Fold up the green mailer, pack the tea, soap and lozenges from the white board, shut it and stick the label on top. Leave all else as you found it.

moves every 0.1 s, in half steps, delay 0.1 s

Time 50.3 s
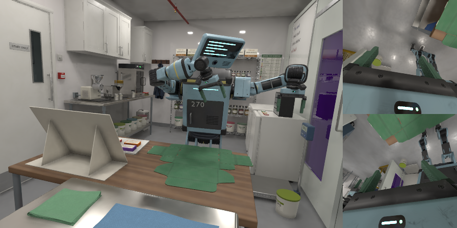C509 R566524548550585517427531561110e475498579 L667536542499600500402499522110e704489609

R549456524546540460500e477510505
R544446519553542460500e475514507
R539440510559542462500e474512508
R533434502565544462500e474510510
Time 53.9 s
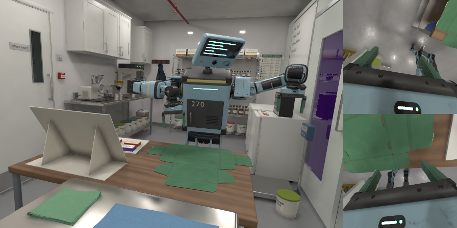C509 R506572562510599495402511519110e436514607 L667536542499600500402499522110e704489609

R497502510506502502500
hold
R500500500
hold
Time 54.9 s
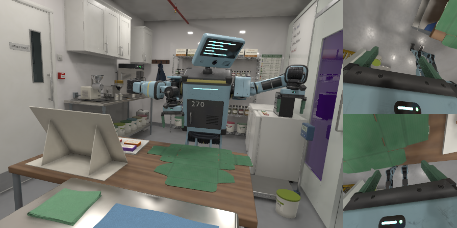C509 R505572564509600498403509521110e436514607 L667538542498600500402498520110e704490610

L496528501501490509500e509534499
L491534501501490511500e511544499
L485540501503490511500e509544497
L479544500503488511500e509550492
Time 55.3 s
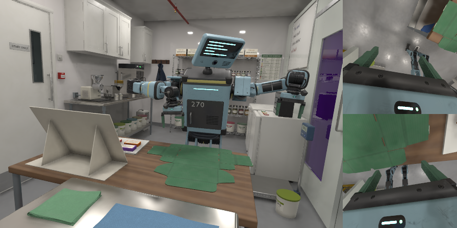C509 R506572564508600498403509521110e436514607 L665545542490599501401490512110e706498609

L470548496504488514500e507560485
L459550495506490514500e502558480
Re501504498 L449552494506492514500e498558474
L435552494506494514500
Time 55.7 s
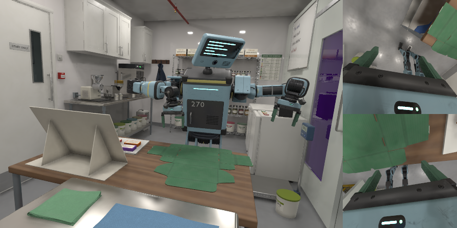C509 R506573564508600499403509521110e436514607 L657556541479598504402479504110e707511605

L423544492505496512500e488554458
L416544494507498511500
L406536493505502510500e474548443
L403534496504504508500e470538442
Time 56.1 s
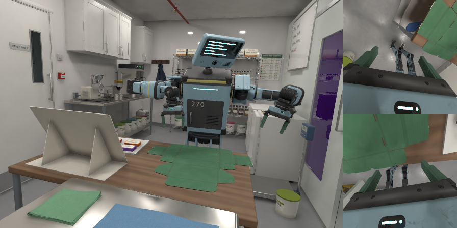C509 R506572564508600498403509521110e436514607 L638565540471595508404471502110e703523595

L400524497503506505500e462530435
L401518501501506503500e458522434
L404514505501508498500e458510436
L407510508499510496500e452500434
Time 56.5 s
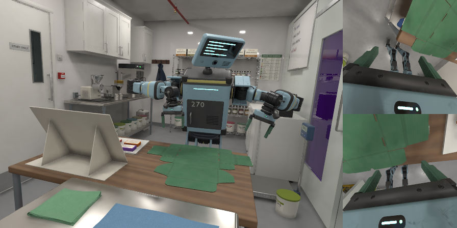C509 R506572564508600499403509521110e436514607 L617570540471595511405470506110e694528580

L413506508497510495500e451492438
L425506511496510492500e451486442
L435502513495508490500e454478447
L445502514495508490500e456474454
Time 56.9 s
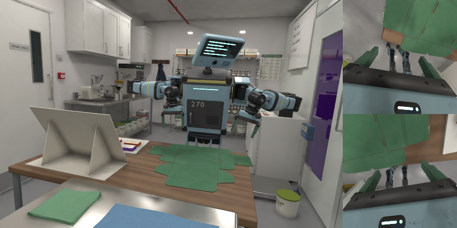C509 R505573564508600499403509521110e436514607 L600571542478597510404476514110e683525567

L454502512493508489500e458472461
L461502509493506489500e461470466
L470500507493506489500e465470472
L479502506492504491500e471474480
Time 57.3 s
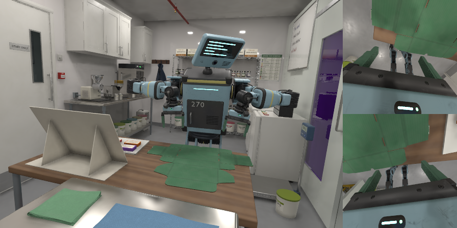C509 R505572564508600498403509521110e436514607 L591571544486599506403485519110e674519559

L484500505494502492500e476476484
L488500505496502494500e481482488
L493502502497502497500e488488492
L496500501
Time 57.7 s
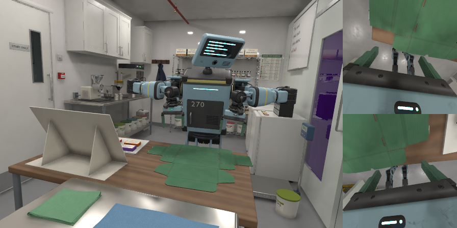C509 R505572564509600499403509521110e436514607 L589572545491600502403491521110e670515557

hold
hold
hold
R500530500500500500460 L503530499501500498460
R501562498500500500460 L503562499501500498460
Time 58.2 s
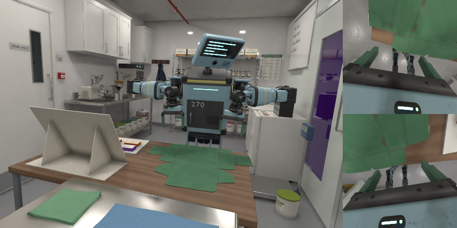C509 R506573564509600498403509521110e436515607 L588572545491600502403491522109e669515556

R501578498500500500460 L502578501500500500460
R503578499498500499461e505532497 L503576499498500499461
R502578501 L502576501
R503572499 L502572501
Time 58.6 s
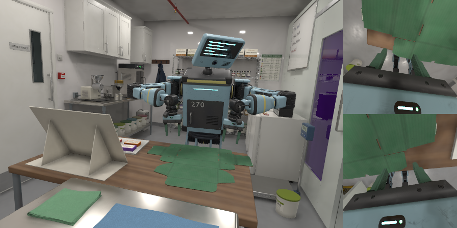C509 R506590564509600498403509521053e437523606 L589588545492600502403492522053e668524556

R501556498 L502554501
R500534500 L500534500
R500526500 L500524500e496504499
R500522500 L500522500
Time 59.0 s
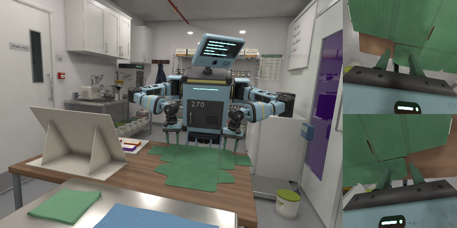C509 R506601564509600498403509521050e438528605 L589599545492600502403492521050e667528556

R500514500 L500516500
hold
hold
R506506500501502498500 L495508503
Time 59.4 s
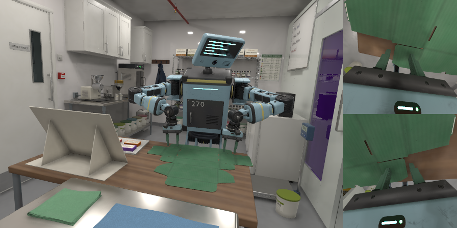C509 R506601564508600498403508521050e439528605 L589600545493600501403493521049e667527556

R515502501 L488502505
R521502500 L481500506
R523500499 L479500506
R517500499 L486500504
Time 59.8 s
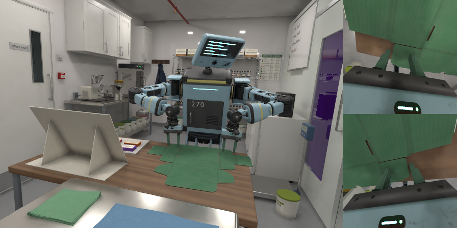C509 R508602563507600498403507522050e440529603 L587600546494600501403493521050e665528555

R513496500 L491496503501502504500
R513480498 L489480503
R518462497 L484462503
R525452495e506474489 L475452507
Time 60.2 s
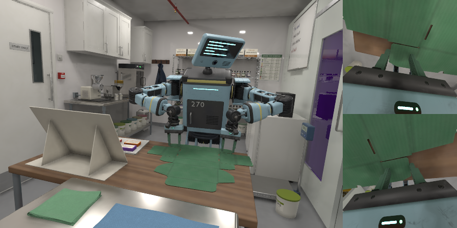C509 R509599563506600498403507522052e440527603 L587597545494600501403494522051e665526555

R527458496498498493500 L472458508502500507500
R506482502496498486500 L495482503504500514500
R479510506495500477500 L520510496505502523500
R470530507494500473500 L531530495506500527500
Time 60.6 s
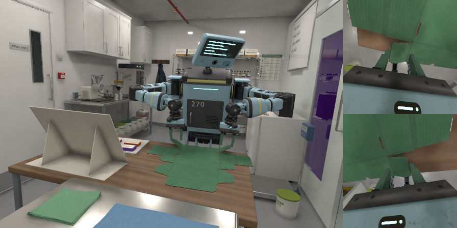C509 R510593563512599497403512521050e437525607 L585591546489599503403488522050e669525557

R477538505494500473500 L524538497506500527500
R491530501495500482500 L509530499505500518500
R503512497497500491500 L494512498501500511500
R514496494499500491500 L485498501501500509500
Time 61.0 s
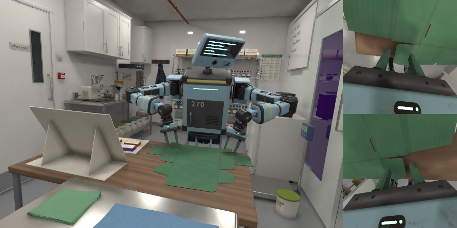C509 R506599564528596493406528521050e432529615 L589597545473596506406472521050e677529563

R520488496498500487500 L482488505505500512500
R520476498495500477500 L482474505506500521500
R520466498493500470500 L482466505505498529500e527494519
R527462496493500470500e486496525 L475462507505500531500e524494518
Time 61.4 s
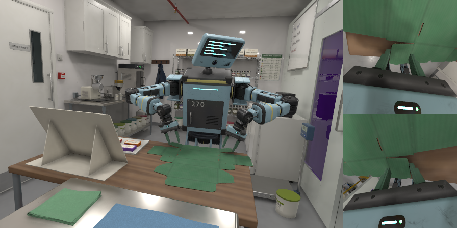C509 R509595563540591490411541520050e430530619 L586593546461592509410460520050e680529565

R529464495494500473500 L471464505506500527500
R544462489 L455464509505500518500
R559470488 L439470512
R572484485 L428484515499500497500
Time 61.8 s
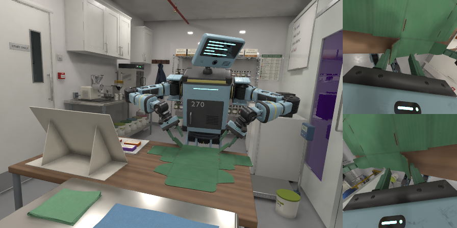C509 R518587562552584487418554518050e431529616 L578585548447584512418446519050e678529564

R575502484501500504500 L425504516498500493500
R568524484502500507500e549510434 L432526516498500493500e431510459
R557540487503500505500e545516445 L443542513499500496500
R539546491501500503500 L461544509499500497500
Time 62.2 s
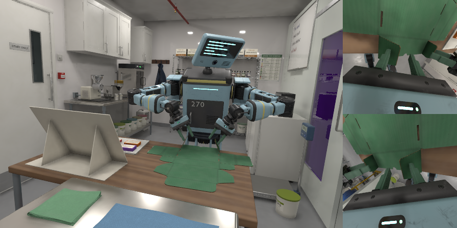C509 R533589558550586488416551519050e441532603 L562588551451586511416450519050e664531555

R523540495 L479540506
R509522497 L491522503500500500500
R502504501499500502500 L497504501
R495472503502500507500 L504472499500500494500
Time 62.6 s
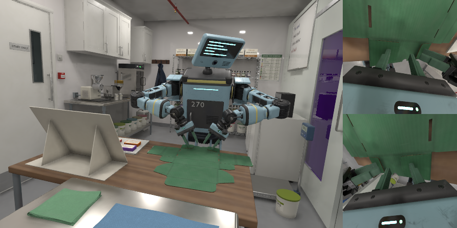C509 R537596557548587489415550519050e444535600 L558594552452587510415451519050e661534554

R485438501504500514500 L512440495497500484500
R468418500503500522500 L528418486495500477500e494434487
R454420498506500527500 L539420477495500475500e497430491
R446440478507500523500 L541440457495500477500
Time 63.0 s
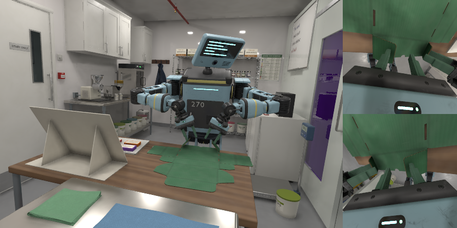C509 R532583557537592491410538520050e444523598 L563581550463593508410463521050e660522552

R440470457506500519500 L538470435496500480500
R438492438503500516500e507478492 L530492415497500482500
R440508426502500513500e513488487 L522508406498500487500
R440516420503500511500e518496483 L521518404497500489500
